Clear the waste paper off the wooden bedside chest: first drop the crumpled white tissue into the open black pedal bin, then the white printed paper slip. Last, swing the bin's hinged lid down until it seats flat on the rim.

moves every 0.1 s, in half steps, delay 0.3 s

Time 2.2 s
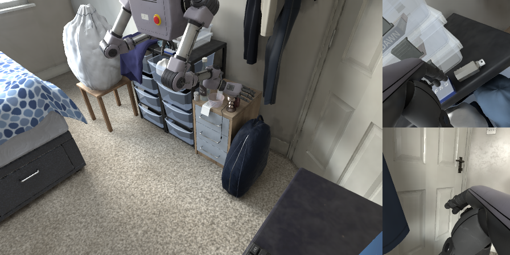C540 R570691546565572524567460437096t515488623i526605624m505606625r484606622l460602603e474632492 L451669662500600500434500425096t515512623i526395624m505394625r484394622l460398603e375631590

hold
B496501500
B486503500
B472507500
B458510500
B448513500
B442514500
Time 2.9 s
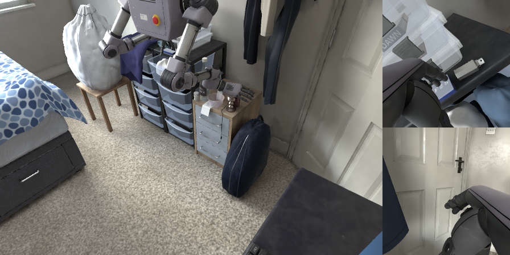C540 R564691543565572524567460437096t515488623i526605624m505606625r484606622l460602603e470632489 L445668658500600500434500425096t515512623i526395624m505394625r484394622l460398603e370631587

B437515500
B437515500
B442513501
B450512501
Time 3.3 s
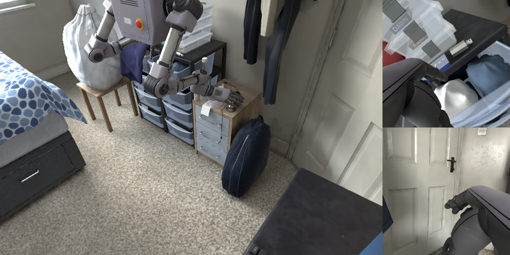C540 R546691530565572524567460437096t515488623i526605624m505606625r484606622l460602603e450632476 L427668646500600500434500425096t515512623i526395624m505394625r484394622l460398603e351631573

B460509500
B474506500
B488503500
hold
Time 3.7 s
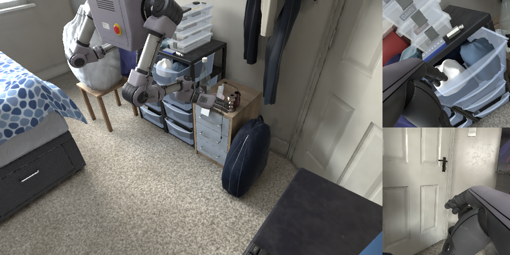C540 R528691517565573524567460438096t515488623i526605624m505606625r484606622l460602603e433632463 L409669632500600500434500425096t515512623i526395624m505394625r484394622l460398603e333631560

hold
hold
hold
hold
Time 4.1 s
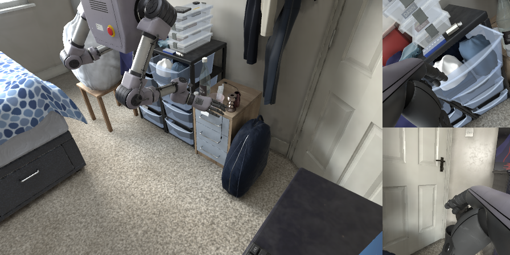C540 R526691516565572524567460438096t515488623i526605624m505606625r484606622l460602603e430632461 L407668631500600500434500425096t515512623i526395624m505394625r484394622l460398603e331631559

hold
hold
Rr500499500
Rr502482501l501495503
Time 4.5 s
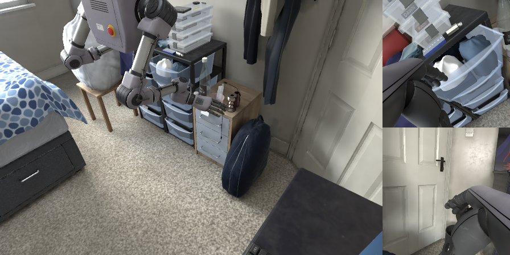C540 R526691515565572524567460438096t515488623i526605624m505606625r484606622l460602603e430632461 L407669631500600500434500425096t515512623i526395624m505394625r484394622l460398603e331631559

Rr504452489l507468506
Rr505439461l512441488
Rr503459450l510447461
Rr500486460l505473453
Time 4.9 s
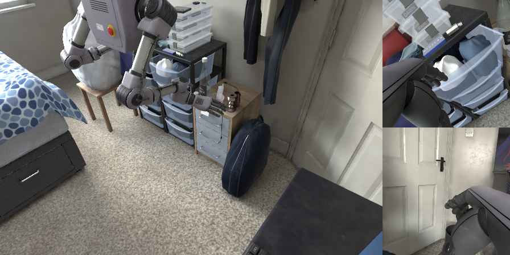C540 R526691515565572524567460438096t515488623i526605624m505606625r486581621l463590608e430632461 L407669631500600500434500425096t515512623i526395624m505394625r484394622l460398603e331631559

Rr500498485
Rr500500494l500500492
R500500502t500501500i500499500m500499500r500500497l500500497 L500502500
R503496516496490496500t500504501i500496501m500495500 L496512496498498502500
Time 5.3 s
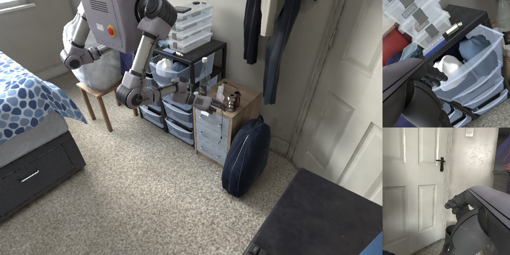C540 R526691515565572524567460438096t515488623i526605624m505606625r489540569l473537563e430632461 L407669631500600500434500425096t515512623i526395624m505394625r484394622l460398603e331631559

R507492532492478490500t500507501i499493501m500492500 L492526490494496504500
R510486548485464485500t500508501i499493501m500490500 L487538484492496506500
R512482558481458483500t500507500m500495500 L483546479490496508500
R515478570479450479500t500505500i500496500m500495500 L477554473488494508500
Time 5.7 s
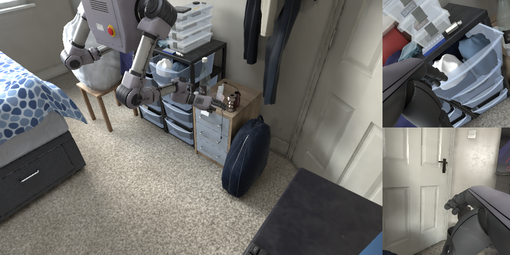C540 R526690519565571526570456444094t515492624i525601625m505601625r489540566l473537560e429633462 L406671630499600498435498424096t515512623i526395624m505394625r484394622l460398603e332631557

R517476577477446475500t500504500m500496500 L475558467488494510500
R515476580475444473500i500497499 L471556465488494510500
R515474582473442473500t500504500i500501500m500499500 L469554461486494510500
R513474584473442473500t500509501i500498501m500497500r500500498l500501499 L465550461488496510500
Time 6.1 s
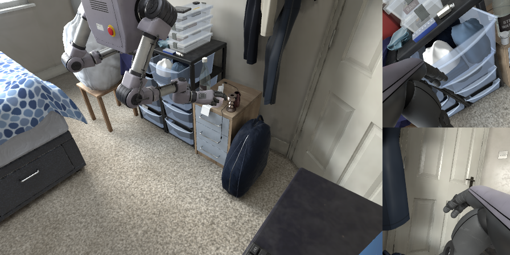C540 R530685535564566539576437481078t515500624i525594626m505593625r489540566l473537560e430634464 L401683623492599490439487422096t515512623i526395624m505394625r484394622l460398603e335632550

R513472586475442471500t499500500i500498500m500499500r500500499l500501500 L463550459488496510500
R513472588475444473500t500497500r500500501 L461546459488496510500
R513470594475444473500m500501500r500500501e555528516 L461544459488494510500
R516464598473444471500 L460544457488494508500
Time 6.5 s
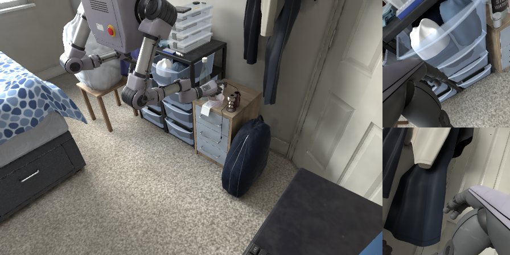C540 R532680550560563550564425518071t515506625i525592626m505591625r489540565l473538559e436637466 L394692616486597482443477421096t515512623i526395624m505394625r484394622l460398603e336630544

R516462600473444471500 L458542455488496508500
R514456602473444471500 L456538458490496508500
R516452602475446469500 L456538456490496508500
R518448601473446467500 L458540453488494508500
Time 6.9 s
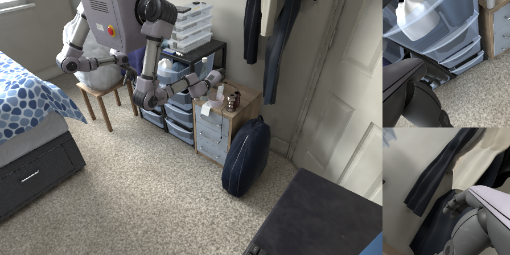C540 R534674570550562560534422553075t515502625i525591625m505592625r489540566l473538560e447643472 L386701607480594473447467422096t515512623i526395624m505394625r484394622l460398603e334627539

R518446601473448467500 L456538456488494508500
R519442595473450465500 L456536456488494506500
R521440593471448465500 L454536454488496506500
R521440589471450465500 L456536456490496506500
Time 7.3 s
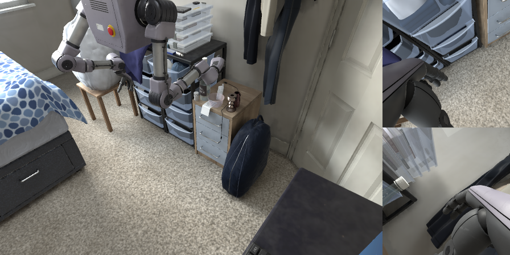C540 R537664591542564564493432573075t515502625i525591625m505592625r489540566l473538560e463649485 L376709597476591465452458423096t515512623i526395624m505394625r484394622l460398603e332623536

R523434591471450465500 L454538454490494508500
R519436587471450465500 L456536458490494508500
R517434585471450465500 L454536456488496508500
R517430583473448467500 L454536454488496508500
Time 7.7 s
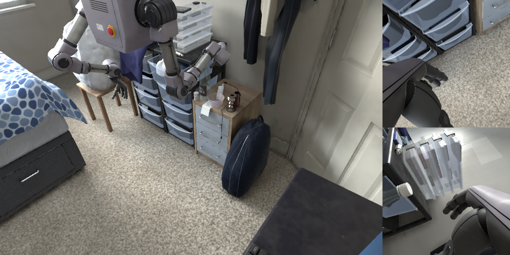C540 R541652610536568564451455575075t515502625i525591625m505592625r489540566l473538560e481648508 L367717588473587458457450425096t515512623i526395624m505394625r484394622l460398603e330620533

R517428579473448469500 L456534456490494508500
R517426575473448469500 L456534454490494506500
R515428572475452471500 L458532457490496506500
R512436560477456475500 L461530463492496506500
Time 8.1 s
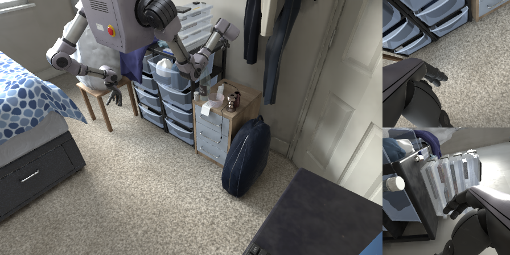C540 R545639627530572563419484557075t515502625i525591625m505592625r489540566l473538560e497636535 L358724578470581450463442428096t515512623i526395624m505394625r484394622l460398603e329619532

R510446548481462481500 L469524467494496506500
R509458534485470485500 L475520471494496504500
R507468524490478488500 L479514479496498504500
R505482514494488492500 L486508489
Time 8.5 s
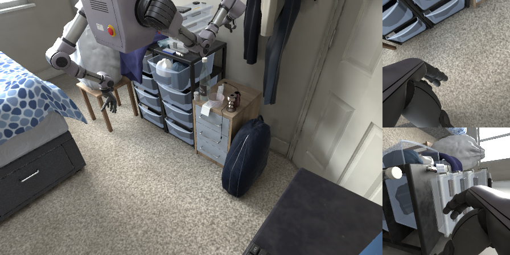C540 R547626639524577559405507529075t515502625i525591625m505592625r489540566l473538560e506614555 L350730570468577444468436430096t515512623i526395624m505394625r484394622l460398603e330618531

L494504494498500500500
hold
L500500500
hold
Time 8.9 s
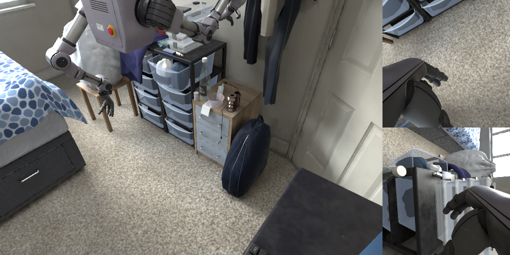C540 R548622643522579558403514518075t515502625i525591625m505592625r489540566l473538560e509605561 L347732567467575443470434431096t515512623i526395624m505394625r484394622l460398603e330618531

hold
L502500502
hold
R502500502
hold
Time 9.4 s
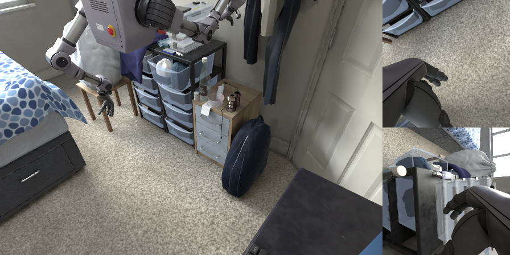C540 R548622643522579558403514518075t515502625i525591625m505592625r489540566l473538560e509605561 L347732567468575442470434431096t515512623i526395624m505394625r484394622l460398603e330618531

hold
hold
R500502500
R500506500 L500506500
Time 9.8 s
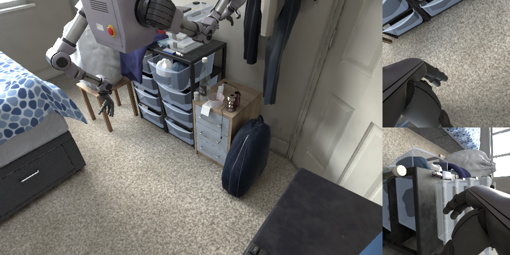C540 R548622643522579558403514518075t515502625i525591625m505592625r489540566l473538560e509605561 L347732567468575442470434431096t515512623i526395624m505394625r484394622l460398603e330618531

R500514500e500512500 L500512500e502512500
R500520500e500520502 L500520500e500522498
R500526500e500528502 L500526500e498528498
R500530500e500534502 L500532500e498534498
R500538500e500540500 L500538502e500540500
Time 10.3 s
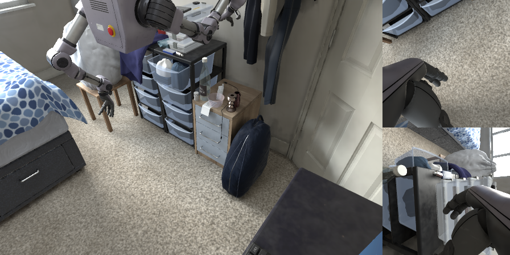C540 R548624643522579558403514518075t515502625i525591625m505592625r489540566l473538560e509607561 L347734567468575442470434431096t515512623i526395624m505394625r484394622l460398603e330621531

R500546500e500544500 L500546500e502546500
R500552500e500546500 L500552500e504548502
R500556500e498548498 L500556500e506552502
R500548498e500544500 L500548500e504546500
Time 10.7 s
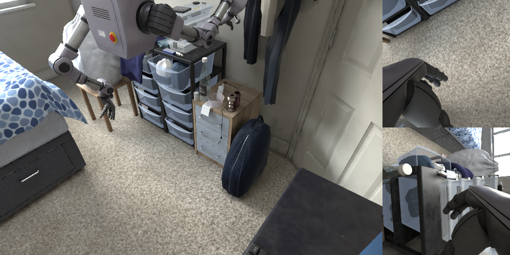C540 R548632643522578558403514518075t515502625i525591625m505592625r489540566l473538560e509615561 L347742567467575442470434431096t515512623i526395624m505394625r484394622l460398603e330629531

R500542500e500542500 L500542500e502542498
R500540500e500540500 L500540500e500540498
R500540500e500540502 L500538500e500540498
R500540500e500538500 L500538500e500540498
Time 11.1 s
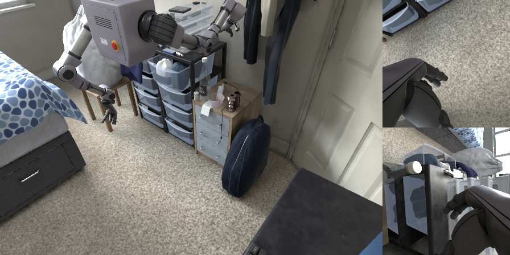C540 R548641643522579558403514518075t515502625i525591625m505592625r489540566l473538560e509624560 L347751567467575442470434431096t515512623i526395624m505394625r484394622l460398603e331638532

R500540500e500540502 L500540500e500540498
R500542500e500540500 L500542500e500542500
R500540500e500540500 L500542500e500542498
R500540500e500540500 L500542500e500542498
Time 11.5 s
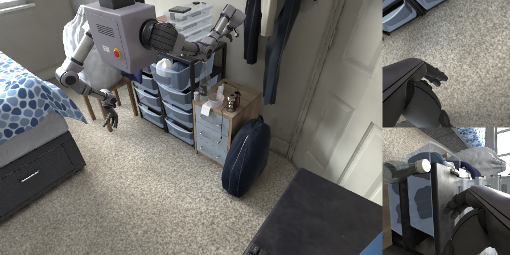C540 R548650643522579558403514518075t515502625i525591625m505592625r489540566l473538560e509633560 L347760567467575442470434431096t515512623i526395624m505394625r484394622l460398603e331647532

R500538500e500540502 L500540500e500540498
R500540500e500540500 L500540500e500540498
R500542500e500540500 L500540500e500540498
R500542500e500540500 L500540500e500540498
